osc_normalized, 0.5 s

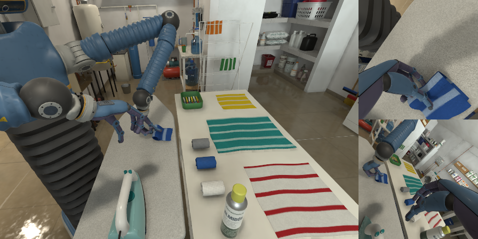R 601 99 1181, 2 24 -97, 9 97 24, 37, tips 15 16 144, 23 67 142, 6 68 142, -10 68 138. L 377 380 900, 42 36 -83, 64 53 56, 20, tips 12 -1 143, 23 -46 140, 5 -24 96, -8 -21 84. Camera 1014 -113 1514, -55 62 -55, 76 65 -3

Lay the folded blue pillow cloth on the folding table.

[0.000, 0.000, 0.000, 0.000, 0.000, 0.000, 0.37, 0.000, 0.000, 0.000, 0.000, 0.000, 0.000, 0.000, 0.000, 0.000, 0.000, 0.000, 0.000, -0.002, 0.000, 0.003, 0.008, -0.014, 0.001, 0.93, 0.010, -0.072, 0.007, 0.000, 0.000, 0.000, 0.000, 0.000, 0.000, 0.000, 0.000, 0.000]
